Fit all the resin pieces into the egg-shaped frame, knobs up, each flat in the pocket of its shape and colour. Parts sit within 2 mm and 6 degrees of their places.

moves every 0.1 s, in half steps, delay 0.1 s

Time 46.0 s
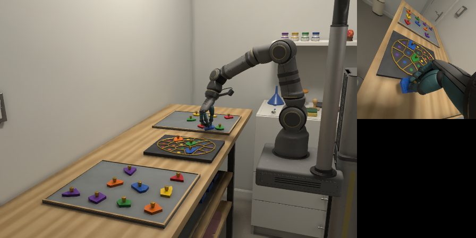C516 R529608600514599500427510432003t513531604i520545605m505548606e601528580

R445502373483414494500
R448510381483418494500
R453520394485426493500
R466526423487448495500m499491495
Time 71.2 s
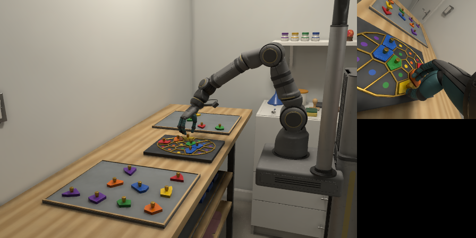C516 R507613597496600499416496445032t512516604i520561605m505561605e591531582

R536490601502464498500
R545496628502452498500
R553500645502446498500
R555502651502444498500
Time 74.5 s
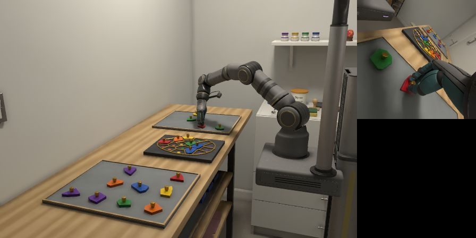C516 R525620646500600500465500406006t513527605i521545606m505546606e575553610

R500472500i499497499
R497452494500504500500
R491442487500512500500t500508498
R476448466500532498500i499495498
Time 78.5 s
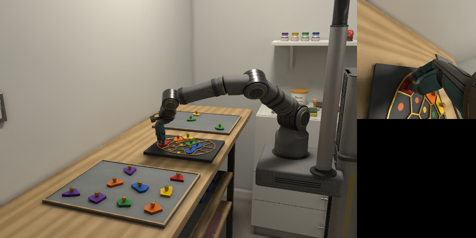C516 R480617576505600498457504590004t513529605i521546606m505545605e567554546

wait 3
Rt500505499i499498499m500498499
R500500502t500501500i500499500m500500501
R500498502t500499500i500501500m500501500
Rt500498500i500502500m500502500
R500492502t500498500i500503500m500502500
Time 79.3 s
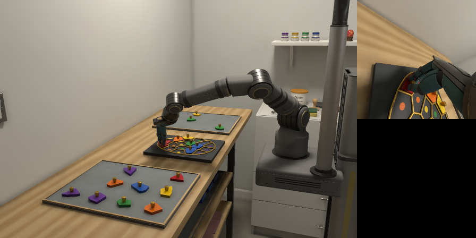C516 R480618575501600503457498590007t513527605i521547606m505546606e570553543

R500486502t500497500i500503500m500503500
R500474500t500493499i500509499m500510499
R501468494t500489499i499513499m500514499
R507470473500496500500t500492500i499511500
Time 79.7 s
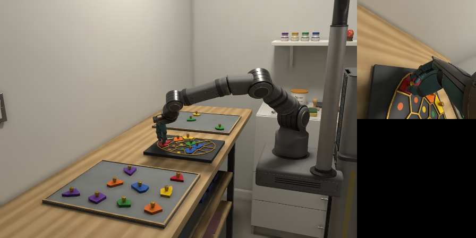C516 R480615575501600503457498590018t513522605i521553605m505553605e570553543

R515480446500490500500t500496500
R521490409500484500500
R528496383498480500500
R531498366498478500500
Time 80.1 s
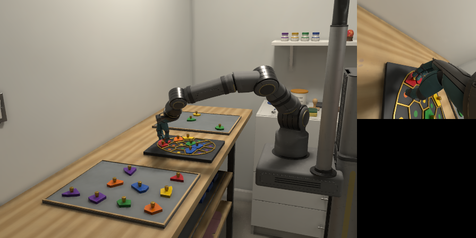C516 R483612561500600503450498586033t513516604i520562605m505562605e576550539

R534498362498476498500
R534498360498476498500e538504462
R534500360498476498500
R532500360498476500500
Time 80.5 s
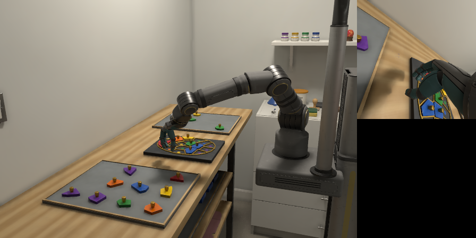C516 R489611536500600502438499578033t513516604i520562605m505562605e583550533

R532502360498476500500
R530506364498478500500
R530512374498480500500
R524516403498484500500
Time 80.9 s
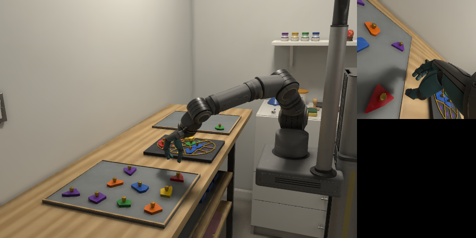C516 R495613511500600501427499569033t513516604i520562605m505562605e587553527

R516518436498488500500
R509514469
R503508488
hold
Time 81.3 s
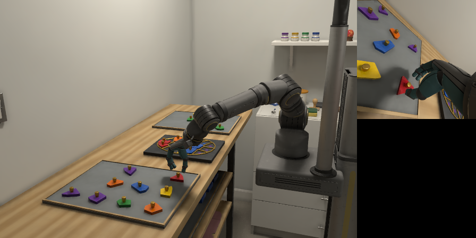C516 R497615503500600501424499565033t513516604i520562605m505562605e587556525

hold
hold
R498508502t500503500i500497500m500498500
R498516502t500506500i500495500m500495500
R500522502i500495500
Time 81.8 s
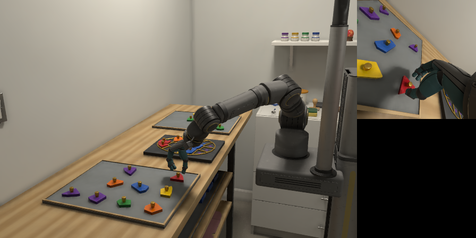C516 R497616502500600500424499565030t513518605i520561605m505561605e587556525

R500520502t500505500i500494500m500495500
R500514502t500504500i500494500m500495500
Rt500504500i500494500m500495500
R500502502t500504500i500494500m500495500
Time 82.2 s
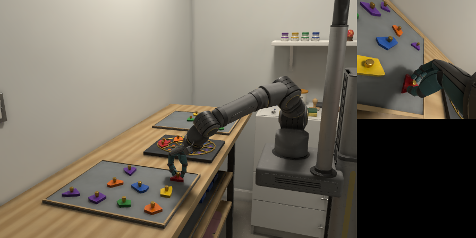C516 R497620502500600500424499565017t513524605i520553606m505555605e587557524

R500500502t500504500i500494500m500495500
Rt500504500i500494500m500495500
Rt499505500i500494500m500495500
Rt499503500i500494499m500495500
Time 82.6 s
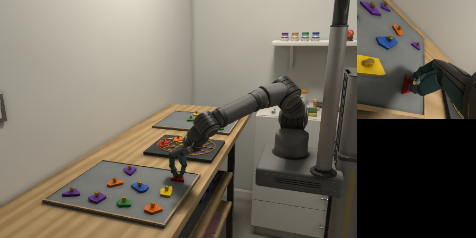C516 R497620502500600500424499565007t513528605i520547606m505549605e587557524

Rt500503499i499497499m500499499
Rt501508497i499497498m500498498
R500496502t501513495i498496498m500496497
R500484502t501511496
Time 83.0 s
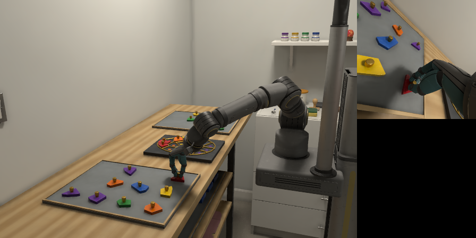C516 R497620502500600500424500565004t513530604i520545606m506548605e587557524

R498470504500498500500t501511497i499494498m499494498
R497450512500494500500t501510497
R497440526500486500500
R494448557502468500500
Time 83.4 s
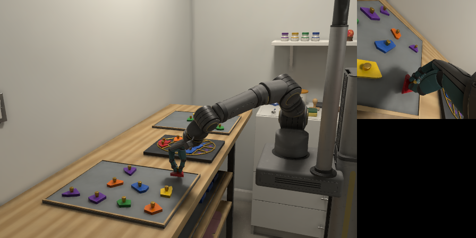C516 R497614503500600500423499563003t513530604i521544605m505548606e587555525

R491468591504448502500
R488486622508430501500
R488496636508420501500
R486500642510416501500
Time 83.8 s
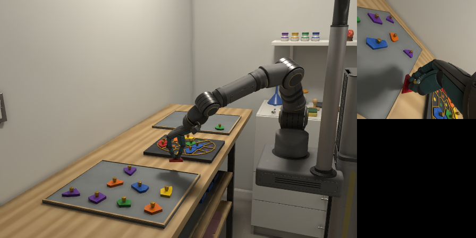C516 R495609519498600503406497535003t513530604i521544605m505548606e592543535

R486502640508416501500
R485498634510420501500
R487496626510426499500
R486494622510428499500
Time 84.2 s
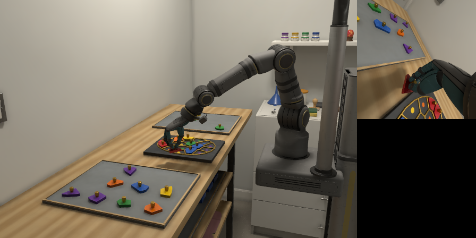C516 R492609546496600508402497480003t513530604i521544605m505548606e591532562

R486496622510428497500
R485496626510426497500m500493497
R483498632512420497500
R484502638512418497500
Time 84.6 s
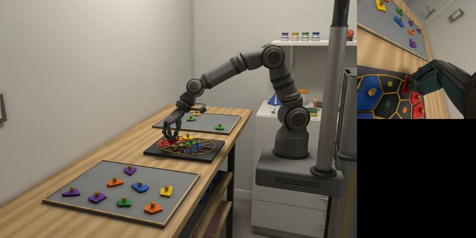C516 R490609565493599512417501444003t513530604i521544605m505548606e587532572

R485510634514420495500
R488520618512432495500
R490528583510452495500
R495528551506472497500e466530520
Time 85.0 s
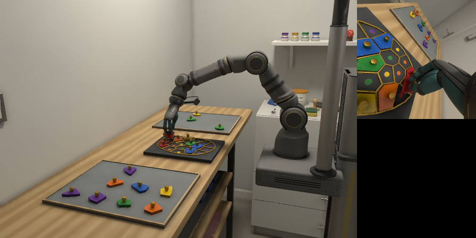C516 R487611589490598515453509412003t513530604i521544605m505548606e574541585

R498520522
hold
hold
R500500500
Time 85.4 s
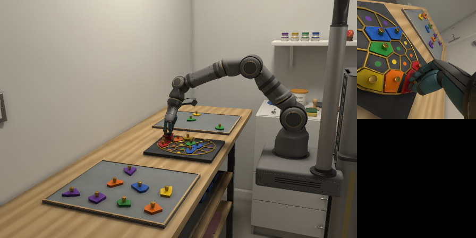C516 R487614592489598516458510410003t513530604i521544605m505548606e572543586

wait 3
R502504500498494500500
R502510500498490502500
R502512500
R502512498
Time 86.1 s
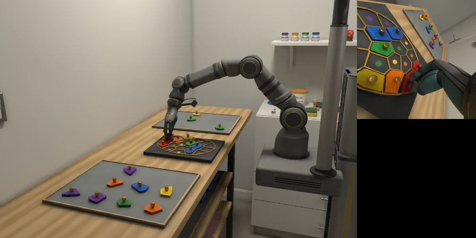C516 R487615591489598515460510409003t513530604i521544605m505548606e571543586

R504506496498498498500
R504504496496500498500
R502504500487500493500
R500506504479500488500
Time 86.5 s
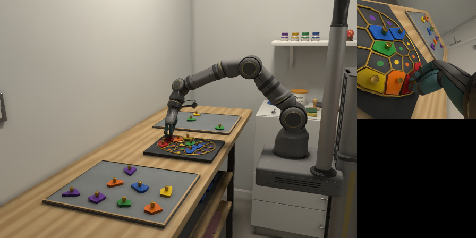C516 R487616591488598514462509408003t513530604i521544605m505548606e571544587

R497508506472500485500
R495510509475500486500
R497508506481500490500
hold
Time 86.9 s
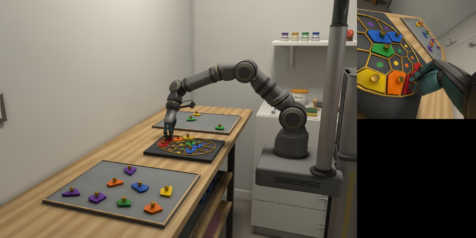C516 R487618591496600499462498408003t513529604i520543605m505547605e566551592

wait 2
Rt501508498i499498499m500495497
R502500500t500503499i500499499m500498499
R502498500t500499500i500501500m500501500
R500496500t500499500i500501500m500501500
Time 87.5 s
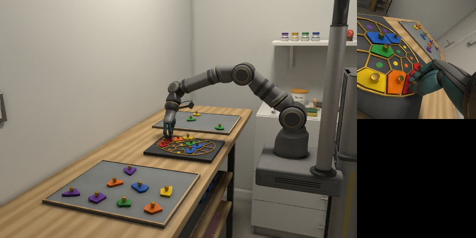C516 R487618591498600496462496408004t513529605i520543605m505547605e565551592

R500492500t500499500i500502500m500502500
R500486500t500498500i500503500m500502500
R502474502t500495500i500508500m500506500
R507466505t500489500i500514501m500511500
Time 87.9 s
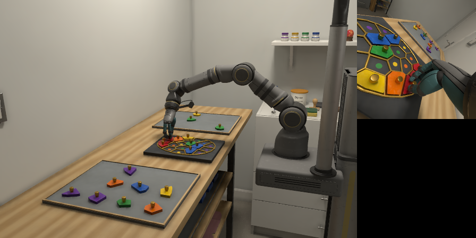C516 R487617591498600496462496408008t513527605i521545605m505550605e566551592

R524470520500496500500i500514501m500511500
R548478537502490500500t500494500
R576490561502486500500i499505500
R598494577502482500500
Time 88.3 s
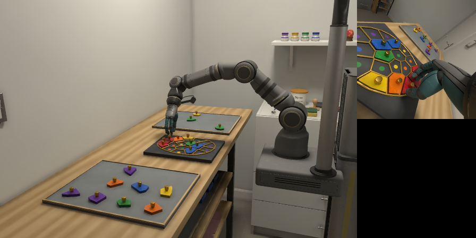C516 R492612595498600497465497406032t512517605i521561606m505562605e570547593

R611498587502480500500
R616498591502478498500
R618500591502478498500
R618500591502478498500
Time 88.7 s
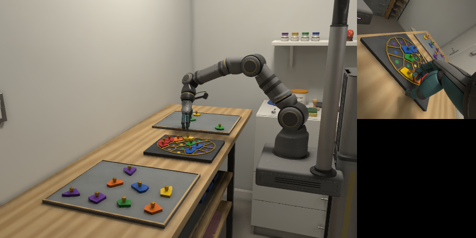C516 R509611608498600498475497403033t512516605i520562606m505562605e577543596

R618500591502478498500
R616500591502476498500
R613506587502478496500
R605514582502480496500
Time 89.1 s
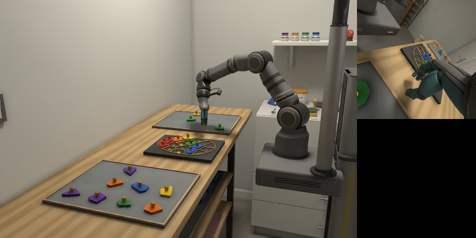C516 R532612626498600499490499400033t512516605i520562606m505562605e585540601

R583518564502484498500e508506517
R557518545502488498500
R528514523
R511510509
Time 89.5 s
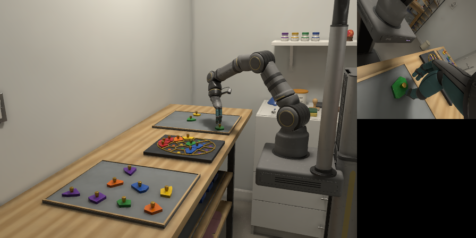C516 R545614636499600500499500400033t512516605i520562606m505562605e586541604

hold
hold
hold
hold
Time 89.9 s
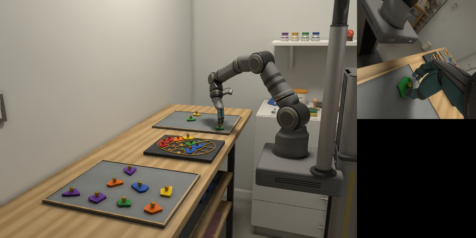C516 R547615638500600500500500400033t512516605i520562606m505562605e586541604

hold
R500508500t500507500i500494500m500495500
R500516500
R500520500t500507500i500493500m500495500
R500518502t500505500i500493500m500495500
R500514502t500505500i500493500m500495500
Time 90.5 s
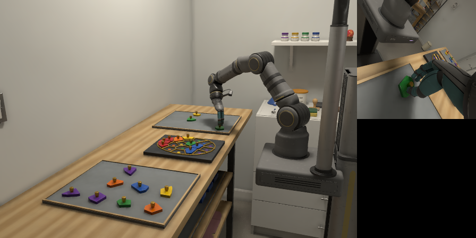C516 R547618638500600500500500400022t512522605i520556606m505557605e585542605

R500510500t500505500i500493500m500495500
Rt500505500i500493500m500495500
Rt500505500i500493500m500495500
Rt500502500i500493499m500495500
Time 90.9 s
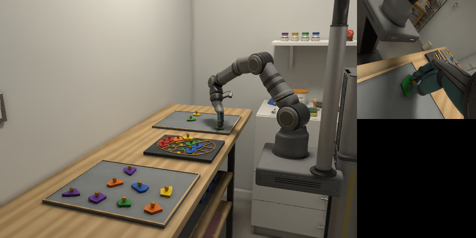C516 R547620638500600500500500400008t513528605i520548606m505551606e585542605

Rt500500499i500498499m500494500
Rt501505498i499495498m500499499
R500498502t501511497i499495498m500498498
R500486502t501513497
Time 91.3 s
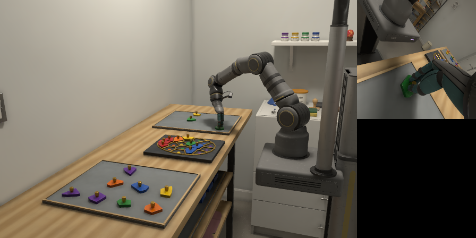C516 R547620638500600500500500400005t512528605i520544606m505548606e585542605

R500470500t501511497m500497498
R495450492500506500500t501509497i498494498m500495497
R488438481502514500500
R470448457502534498500
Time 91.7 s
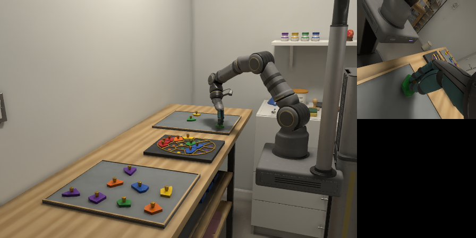C516 R547615637500600500499500400003t512531604i521544606m505549605e586541604

R453468430504552498500
R438486408506570495500
R429494395508580495500
R426498389508586497500t503511497
